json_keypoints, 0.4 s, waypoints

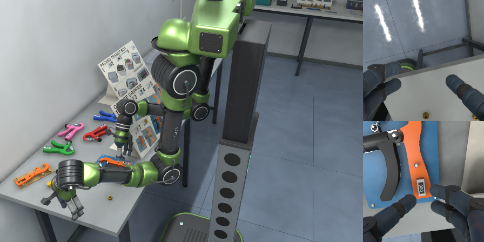R 366 88 81, 1 -8 -100, -1 -100 8, 16, tips 0 -17 146, 12 16 147, -12 16 147. L 388 465 125, 0 0 -100, 94 -35 0, 55, tips 0 37 145, 12 -36 147, -12 -35 146. Base. Camera -203 1043 1035, 25 -78 -57, -95 -32 3
{"right": {"points": [365.5, 97.7, 200.3, 366.5, 106.5, 79.3, 366.0, 70.2, 82.1], "thumb": [0.0, -17.4, 145.8], "index": [11.5, 16.1, 146.8], "middle": [-11.5, 16.1, 146.8]}, "left": {"points": [387.7, 464.7, 244.6, 423.3, 451.4, 124.7, 352.8, 477.9, 124.6], "thumb": [0.0, 36.8, 145.4], "index": [11.5, -35.9, 146.8], "middle": [-11.5, -35.3, 146.5]}, "base": [0.0, 0.0, 0.000]}

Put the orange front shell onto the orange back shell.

{"right": {"points": [365.9, 88.1, 273.0, 385.2, 118.1, 156.5, 393.7, 76.7, 154.9], "thumb": [0.0, -20.4, 145.8], "index": [11.5, 19.0, 146.8], "middle": [-11.5, 19.1, 146.8]}, "left": {"points": [459.0, 437.3, 238.1, 487.7, 424.8, 118.0, 428.4, 447.8, 118.3], "thumb": [0.0, 28.6, 144.9], "index": [11.5, -28.4, 146.3], "middle": [-11.5, -28.8, 146.0]}, "base": [0.1, -0.1, 0.000]}
